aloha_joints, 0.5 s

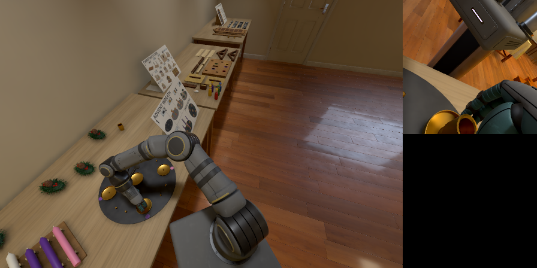R joints -10 69 52 78 -29 85 -135, 319 285 65, 1 0 -100, -95 -33 -1, 23, tips 11 20 104, 18 56 105, 3 55 104. Torso joints 594. Base. Head -22 48. Camera 14 131 764, 62 -25 -74, -37 -93 0
[-0.183, 1.201, 0.903, 1.365, -0.497, 1.487, -2.363, 0.29, 0.011, 0.020, 0.104, 0.018, 0.056, 0.105, 0.003, 0.055, 0.104, 0.594, 0.000, 0.000, 0.000, -0.383, 0.837]

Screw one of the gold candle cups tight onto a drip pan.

[0.197, 0.964, 0.898, 1.889, -0.102, 0.635, -1.631, 0.12, 0.015, 0.031, 0.102, 0.017, 0.052, 0.104, 0.003, 0.053, 0.104, 0.594, 0.000, 0.000, 0.000, -0.383, 0.837]
